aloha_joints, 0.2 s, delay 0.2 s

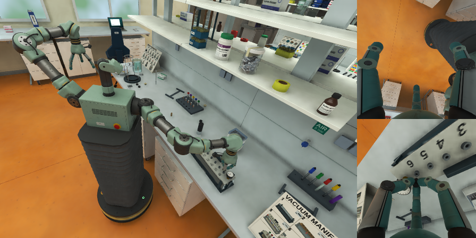R joints 90 140 -88 68 -127 105 103, -168 -772 1048, -2 -9 -100, 88 -48 3, 7, tips 0 -13 145, 9 6 145, -10 6 145. L joints -1 140 26 105 -74 115 -98, 319 319 1366, 0 0 -100, 0 -100 0, 142, tips 0 82 147, 71 -41 147, -71 -41 147. Torso joints 448. Base. Camera -778 -432 1903, 77 0 -64, 9 -99 11
[-0.010, 2.442, 0.454, 1.835, -1.286, 2.003, -1.717, 1.00, 0.000, 0.082, 0.147, 0.071, -0.041, 0.147, -0.071, -0.041, 0.147, 1.564, 2.443, -1.533, 1.184, -2.208, 1.838, 1.802, 0.05, 0.000, -0.013, 0.145, 0.009, 0.006, 0.145, -0.010, 0.006, 0.145, 0.448, 0.000, 0.000, 0.000]

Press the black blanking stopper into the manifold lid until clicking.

[-0.011, 2.442, 0.454, 1.835, -1.286, 2.003, -1.717, 1.00, 0.000, 0.082, 0.147, 0.071, -0.041, 0.147, -0.071, -0.041, 0.147, 1.568, 2.443, -1.538, 1.192, -2.213, 1.833, 1.811, 0.10, 0.000, 0.009, 0.132, -0.016, -0.010, 0.125, 0.015, -0.012, 0.124, 0.448, 0.000, 0.000, 0.000]
